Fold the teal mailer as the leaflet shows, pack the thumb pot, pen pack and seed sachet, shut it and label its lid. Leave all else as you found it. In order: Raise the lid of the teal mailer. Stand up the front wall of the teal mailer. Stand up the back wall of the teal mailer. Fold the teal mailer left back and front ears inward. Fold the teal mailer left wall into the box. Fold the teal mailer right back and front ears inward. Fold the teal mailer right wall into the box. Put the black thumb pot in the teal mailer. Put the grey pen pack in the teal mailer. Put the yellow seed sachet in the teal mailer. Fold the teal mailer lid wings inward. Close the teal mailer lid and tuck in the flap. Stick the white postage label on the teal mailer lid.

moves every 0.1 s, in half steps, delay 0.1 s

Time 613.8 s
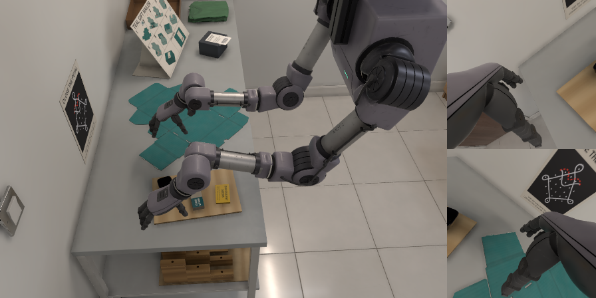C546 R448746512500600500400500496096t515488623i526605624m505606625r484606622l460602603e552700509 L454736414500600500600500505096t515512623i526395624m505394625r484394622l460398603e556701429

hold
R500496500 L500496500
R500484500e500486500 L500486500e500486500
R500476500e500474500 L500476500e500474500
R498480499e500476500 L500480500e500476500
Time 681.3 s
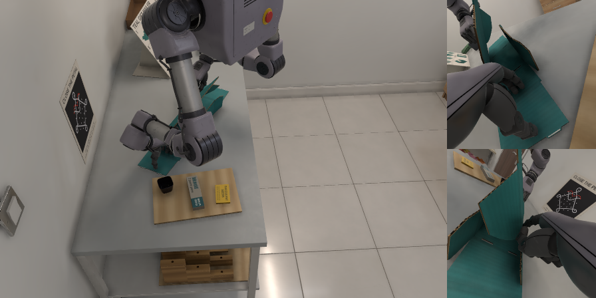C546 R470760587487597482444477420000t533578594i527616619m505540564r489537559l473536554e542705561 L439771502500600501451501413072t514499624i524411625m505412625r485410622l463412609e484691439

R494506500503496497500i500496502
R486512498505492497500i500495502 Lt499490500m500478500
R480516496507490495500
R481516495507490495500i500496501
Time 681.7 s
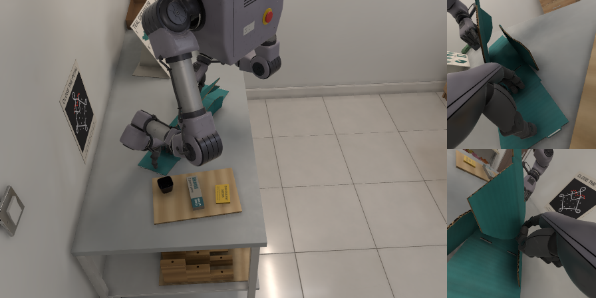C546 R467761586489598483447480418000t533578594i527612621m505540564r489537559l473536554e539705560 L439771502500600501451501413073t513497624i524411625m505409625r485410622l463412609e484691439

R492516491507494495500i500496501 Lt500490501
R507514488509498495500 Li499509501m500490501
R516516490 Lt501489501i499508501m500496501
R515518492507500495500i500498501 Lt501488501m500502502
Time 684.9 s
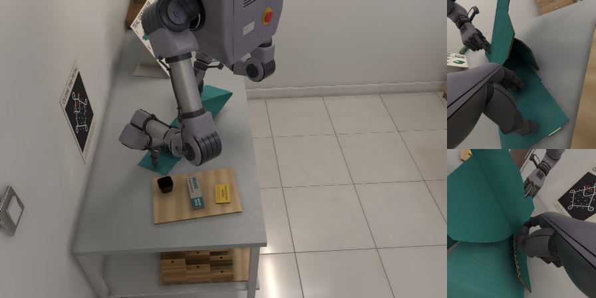C546 R467766583493599488448486416000t533578594i526609622m505540564r489537559l473536554e533704554 L439771502500600500449500414070t515494625i524410626m505409625r485410622l463411609e483691440

Lt503494500
Lt503495500m500493502
hold
Ri499490503 Lt504495500i500502500m500494502
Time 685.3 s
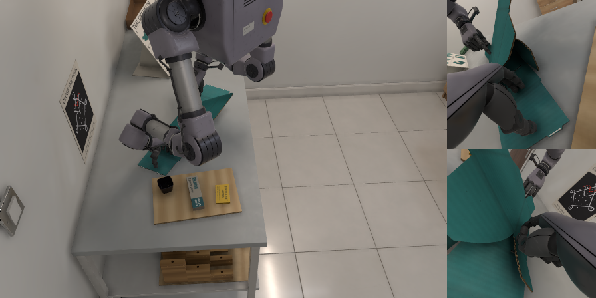C546 R467766583493599488448486415000t533578594i526609622m505540564r489537559l473536554e533704554 L439771503500600500449500414070t515494625i524411626m505409625r485410622l463411609e484691440

Lt504495500
Lt504495500i500501500
Lt504495500i500501500
Lt504496500
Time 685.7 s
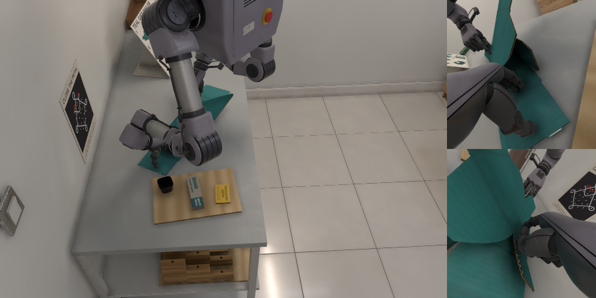C546 R467766583493599488448486415000t533578594i526610622m505540564r489537559l473536554e533704554 L439771503500600501449500414070t515495624i524411626m505410625r485410622l463411609e484691440

hold
hold
Lt504496501i500500499
Ri499490502
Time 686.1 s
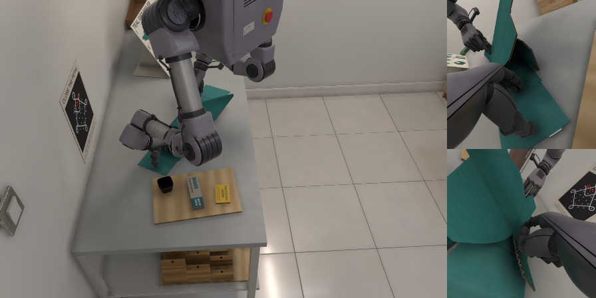C546 R467766583493599488448486415000t533578594i526610622m505540564r489537559l473536554e533704554 L439771503500600501449501414070t515496624i524411626m505410625r485410622l463411609e484691440

hold
Li500500501
R513514497i499489503
R514518499 Li500499501
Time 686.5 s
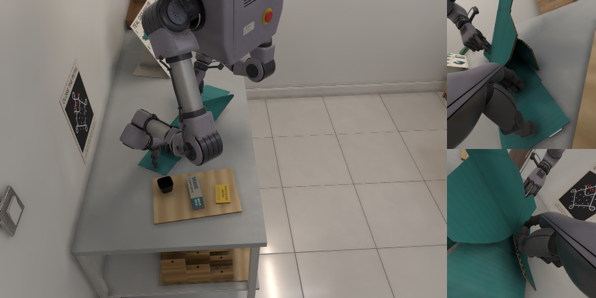C546 R467766583493599489448487415000t533578594i526610621m505540564r489537559l473536554e533704554 L439771503499600500449500414070t515496624i524411625m505410625r485410622l463411609e484691440

R515522497i499488504 Lt504497501
R518526497
R517528496i499488504
R516526493i499488504 Li500498500
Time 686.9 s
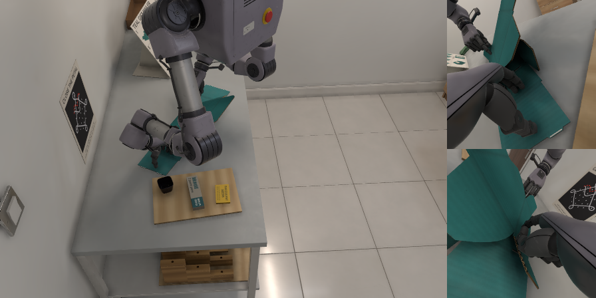C546 R467767583492599487449485416000t533578594i527612620m505540564r489537559l473536554e533704555 L439771503500600500449500414070t515496625i524412626m505411625r485410622l463411609e484691440

Lm500492502
Ri499487505 Lt504497500i500497500
Lm500491503
Ri499486505
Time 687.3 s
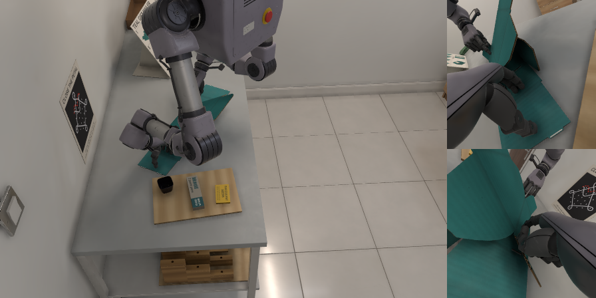C546 R467767583492599486448484416000t533579593i527613620m505540564r489537559l473536554e534704556 L439771503500600500449500414070t515496625i524412626m505411625r485410622l463411609e484691440

Ri499485505 Li500496500
Rt500498502
hold
R518526491 Li500495499m500490502
Rt500498502i499485505
hold
R519530490t500497503 Li500501500
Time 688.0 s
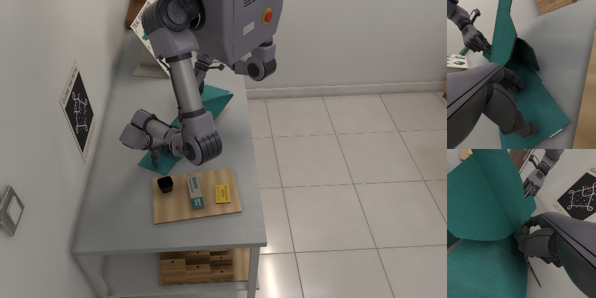C546 R467767583492599486448484416000t532579593i527612621m505540564r489537559l473536554e534704556 L439771503499600501449500414072t515496624i525408625m505411625r485410622l463411609e484691440

R522532490i498483505 Li500503501
R523536488 Lm500489503
R524536487t501497504
R524536487t501496504i498482504 Li500503500
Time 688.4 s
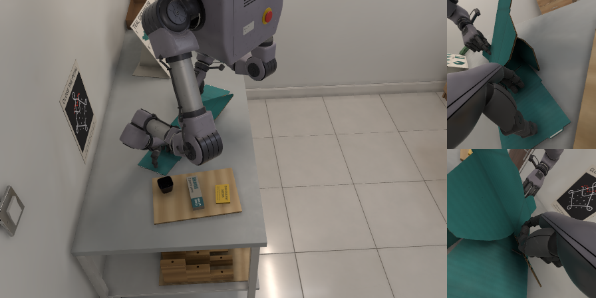C546 R467767583491599486448483416000t532579593i527612621m505540564r489537559l473536554e534704556 L439771503499600501449500414072t515497624i525408625m505411625r485410622l463411609e484691440

Rt501496505
Li500504500m500488503
Rt501495505i498481505
Rt501495505i498482505
Li500504500m500487503
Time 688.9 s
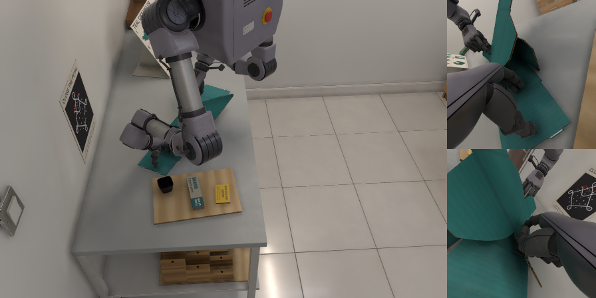C546 R467767583491599485448483416000t532579593i527612620m505540564r489537559l473536554e534704556 L439771503499600501449500414071t515497624i524411625m505411625r485410622l463411609e484691440

Ri498481505
Rt501494506
R521522494512496495500i498481506 Li500503501
R512490505507498498500i498480506 Li500502501
R495466525497498503500
R469464552488498511500i499485503
R446480570481498516500t500503497i499492501
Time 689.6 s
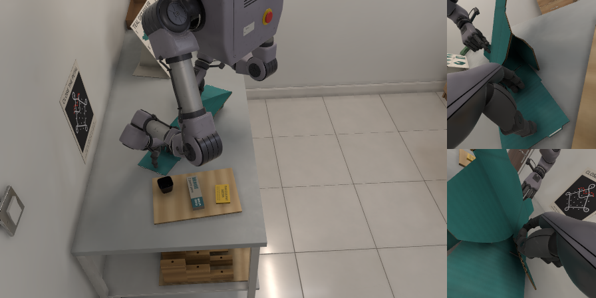C546 R467764584490598483448480417000t533574599i525596625m505540564r489537559l473536554e535705559 L439771503499600501449500414070t515495624i524410626m505409625r485410622l463411609e484691440

R444502573484498513500t499504496i501509498
R456514562492500506500i501514497
R475510536496502502500i501514497 Lt505498501
Rt500501499i501511497 Li500501500
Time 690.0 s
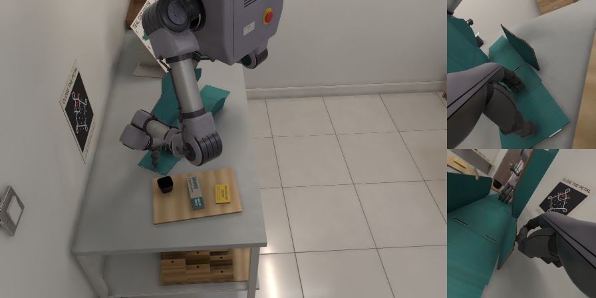C546 R454763598483594471451466420000t533577595i525599625m505540564r489537559l473536554e526704579 L439771503499600501449501414070t515495624i524411626m505410625r485410622l463411609e484691440

hold
R506502502502500501500
Lt505499500
hold
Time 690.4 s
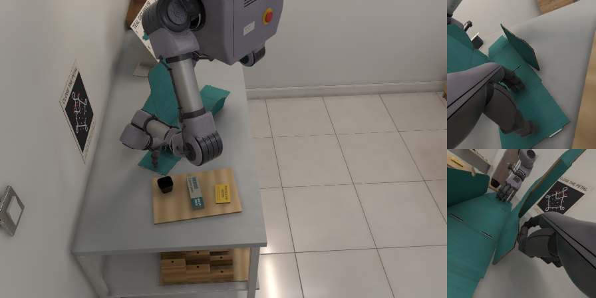C546 R453763599482594471451466420000t532578595i526610622m505540564r489537559l473536554e525704580 L439771503499600501449500414070t515495625i524411626m505410625r485410622l463411609e484691440

hold
R517504530500508500500
R534506568500520500500t500500499 Lt505500500i500500499
R548504592504516495500
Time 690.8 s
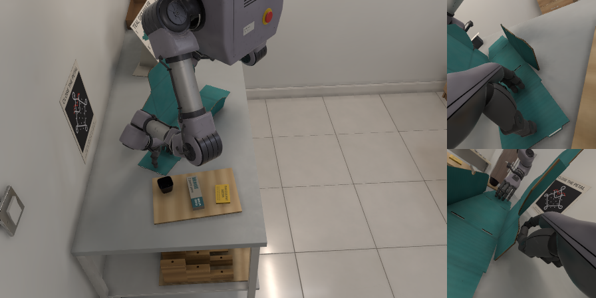C546 R455764603480594472447466422000t533578595i526610622m505540564r489537559l473536554e527704582 L439771503499600501449500414070t515495624i524411626m505409625r485410622l463411609e484691440

R549498594508502494500
R545492583511490493500t500500501 Li500499500
R550490571513486490500t500500501 Lt505500501
R554488522517488489500
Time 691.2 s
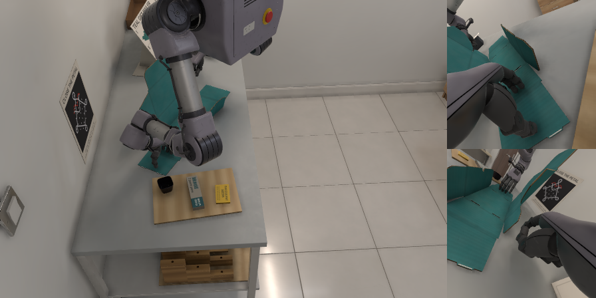C546 R465763622485596478446473420000t533578594i526610622m505540564r489537559l473536554e533701595 L439771503499600501449501414071t515496624i524411625m505410625r485410622l463411609e484691440

R561484462520490488500
R566484422517490489500 Lm500487502
R565482419517492489500 Lm500487502
R565482419517492489500
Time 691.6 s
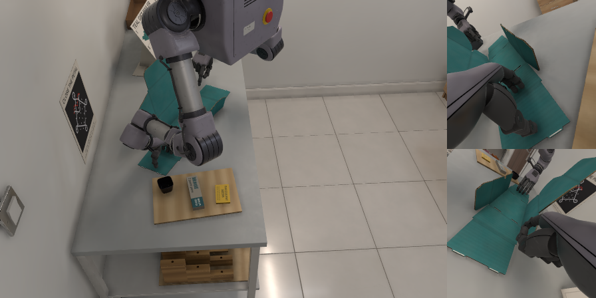C546 R478759614494599491451489414000t533578595i526610622m505540564r489537559l473536554e544703588 L439771503499600501449500414070t515495625i524410625m505410625r485410622l463411609e484691440

R565482419517492489500 Lt505501500
R548488443513494490500
R522496480
Lt504502500
